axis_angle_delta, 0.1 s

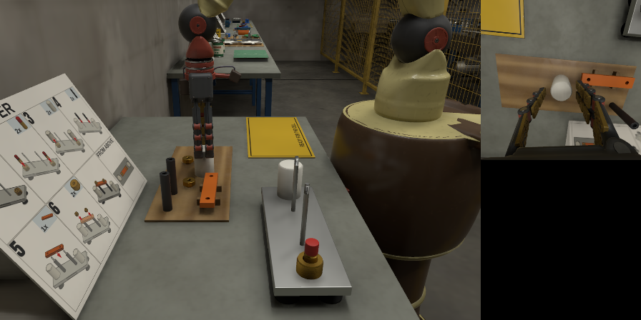R 541 -110 84, 0 0 -100, 21 98 0, 68. Camera 731 699 410, -30 -86 -41, -94 33 0

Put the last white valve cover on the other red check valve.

position: 0.0 0.0 -1.0; rotation: -0.62 -0.55 0.57 0.2; gripper: 6.1
